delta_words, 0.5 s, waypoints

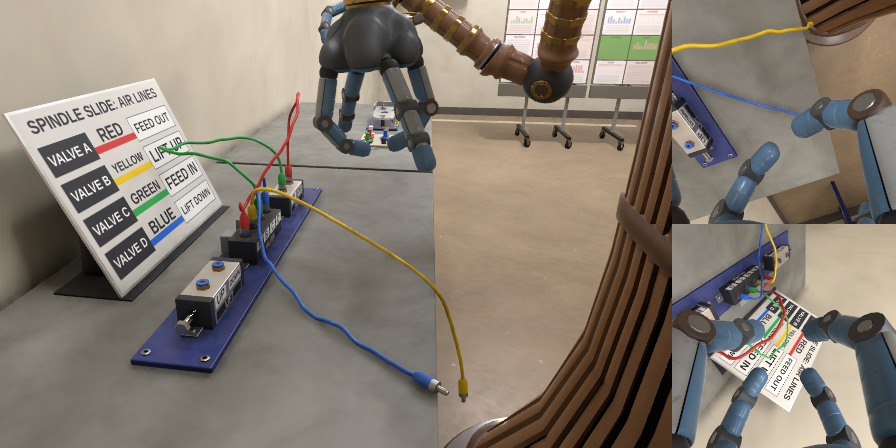R 15 72 1134, -46 48 -75, -74 -67 2, 60, tips 0 -40 179, 40 0 179, 0 40 179, -40 0 179. L 56 171 673, 9 100 -3, 96 -8 28, 24, tips 0 23 163, 145 0 158, 0 -20 163, -146 0 158. Base. Camera 414, 0 38 93, 100 0 0

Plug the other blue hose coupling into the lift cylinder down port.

R left 37 down 2 near 201 tipaway 17 ccw 14 tipleft 10 open 1t500500500i500500500m500500500r500500500 L right 55 down 117 near 156 ccw 24 tipleft 4 close 2t500498500i501500500m500500500r499500500 B500500500
